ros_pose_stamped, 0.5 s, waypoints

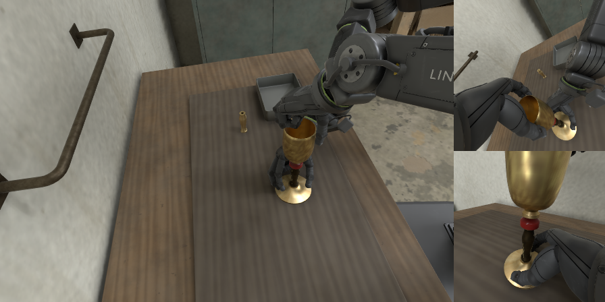R 550 48 769, -3 59 -81, 98 18 9, 48, tips 20 9 105, 20 67 105, 9 73 105, -8 35 50, -18 34 45. L 546 47 935, -1 1 -100, -72 69 1, 61, tips 13 -3 105, 20 -76 105, 5 -76 105, -8 -34 54, -18 -33 48. Camera 625 434 1316, 11 -66 -74, -99 -5 -10
right_pose: {position: {x: 0.5500, y: 0.0481, z: 0.7686}, orientation: {x: -0.597, y: -0.739, z: -0.231, w: 0.208}}
right_gripper: {position: 0.0484}
right_thumb: {thumb_x: 0.0197, thumb_y: 0.0088, thumb_z: 0.1046}
right_index: {index_x: 0.0197, index_y: 0.0668, index_z: 0.1053}
right_middle: {middle_x: 0.0087, middle_y: 0.0727, middle_z: 0.1046}
right_ring: {ring_x: -0.0080, ring_y: 0.0350, ring_z: 0.0497}
right_little: {little_x: -0.0182, little_y: 0.0341, little_z: 0.0451}
left_pose: {position: {x: 0.5463, y: 0.0470, z: 0.9347}, orientation: {x: 0.391, y: -0.920, z: -0.008, w: 0.000}}
left_gripper: {position: 0.0609}
left_thumb: {thumb_x: 0.0129, thumb_y: -0.0025, thumb_z: 0.1046}
left_index: {index_x: 0.0197, index_y: -0.0759, index_z: 0.1052}
left_middle: {middle_x: 0.0052, middle_y: -0.0761, middle_z: 0.1052}
left_ring: {ring_x: -0.0083, ring_y: -0.0337, ring_z: 0.0545}
left_little: {little_x: -0.0181, little_y: -0.0329, little_z: 0.0476}

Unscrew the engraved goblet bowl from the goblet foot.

right_pose: {position: {x: 0.5499, y: 0.0480, z: 0.7588}, orientation: {x: -0.600, y: -0.739, z: -0.224, w: 0.210}}
right_gripper: {position: 0.0331}
right_thumb: {thumb_x: 0.0137, thumb_y: 0.0194, thumb_z: 0.1036}
right_index: {index_x: 0.0197, index_y: 0.0645, index_z: 0.1053}
right_middle: {middle_x: 0.0056, middle_y: 0.0644, middle_z: 0.1045}
right_ring: {ring_x: -0.0080, ring_y: 0.0345, ring_z: 0.0506}
right_little: {little_x: -0.0176, little_y: 0.0341, little_z: 0.0449}
left_pose: {position: {x: 0.5496, y: 0.0495, z: 0.9338}, orientation: {x: -0.125, y: -0.992, z: 0.001, w: -0.002}}
left_gripper: {position: 0.0478}
left_thumb: {thumb_x: 0.0129, thumb_y: -0.0068, thumb_z: 0.1046}
left_index: {index_x: 0.0197, index_y: -0.0705, index_z: 0.1052}
left_middle: {middle_x: 0.0052, middle_y: -0.0709, middle_z: 0.1052}
left_ring: {ring_x: -0.0083, ring_y: -0.0345, ring_z: 0.0553}
left_little: {little_x: -0.0180, little_y: -0.0326, little_z: 0.0500}
